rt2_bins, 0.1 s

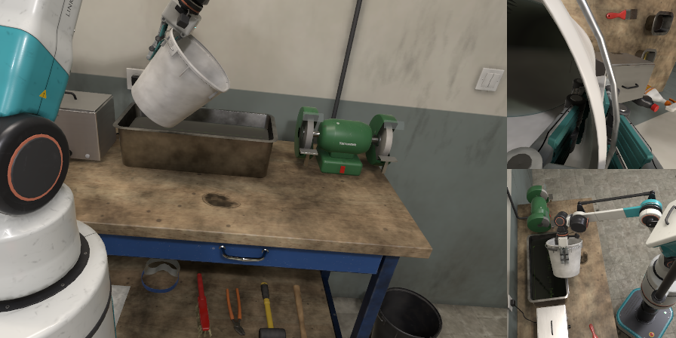R 539 422 387, -36 41 -84, -54 64 54, 6. Camera -55 -505 632, 66 58 -48, 69 -71 11

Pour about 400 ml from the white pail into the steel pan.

0 137 144 129 131 131 131 255
